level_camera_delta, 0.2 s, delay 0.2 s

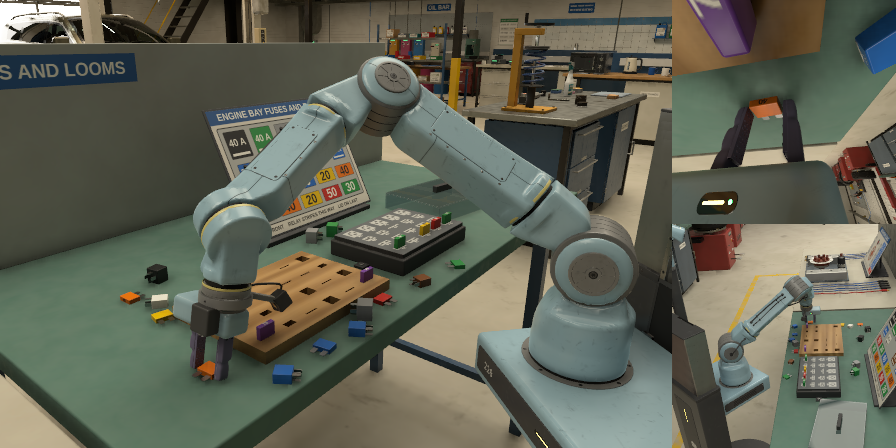R -155 414 611, -12 98 -17, 82 1 -58, 36. Base. Camera 429, 0 33 95, 100 0 0

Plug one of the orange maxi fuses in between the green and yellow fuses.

R500500499500500500483 B500500500
